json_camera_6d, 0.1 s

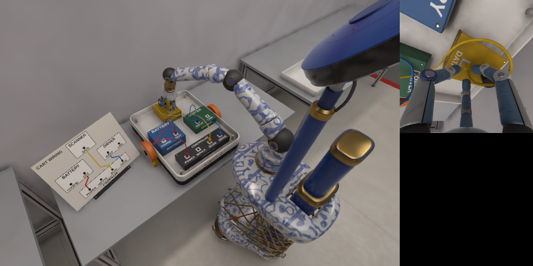R -182 -162 1322, -13 51 85, -62 -71 34, 26, tips 0 -21 146, 18 10 146, -18 11 146. Base. Camera 1824, 1 -64 -76
{"arm": {"position": [-0.182, -0.162, 1.322], "rotation": [-0.777, 0.479, -0.408, -0.616, -0.712, 0.336], "gripper": 0.026, "thumb": [0.000, -0.021, 0.146], "index": [0.018, 0.010, 0.146], "middle": [-0.018, 0.011, 0.146]}, "base": [0.000, 0.000, 0.000]}

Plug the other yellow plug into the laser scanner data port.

{"arm": {"position": [-0.182, -0.162, 1.322], "rotation": [-0.777, 0.479, -0.407, -0.616, -0.712, 0.337], "gripper": 0.028, "thumb": [0.000, -0.021, 0.146], "index": [0.020, 0.012, 0.147], "middle": [-0.019, 0.011, 0.147]}, "base": [0.000, 0.000, 0.000]}
